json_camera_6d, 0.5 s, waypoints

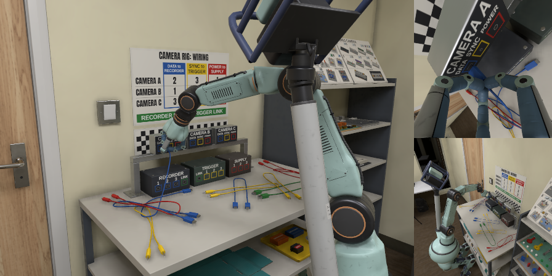R -154 45 1174, -42 69 59, 54 71 -46, 2, tips 0 -6 130, 9 5 133, -8 5 133. Base. Camera 1296, 0 -98 -20
{"arm": {"position": [-0.154, 0.045, 1.174], "rotation": [0.733, -0.127, 0.668, 0.538, 0.710, -0.455], "gripper": 0.002, "thumb": [0.000, -0.006, 0.130], "index": [0.009, 0.005, 0.133], "middle": [-0.008, 0.005, 0.133]}, "base": [0.000, 0.000, 0.000]}

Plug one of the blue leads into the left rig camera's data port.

{"arm": {"position": [-0.160, 0.043, 1.181], "rotation": [0.740, -0.124, 0.661, 0.530, 0.713, -0.459], "gripper": 0.000, "thumb": [0.000, -0.004, 0.129], "index": [0.000, 0.000, 0.126], "middle": [0.001, -0.001, 0.125]}, "base": [0.000, 0.000, 0.000]}
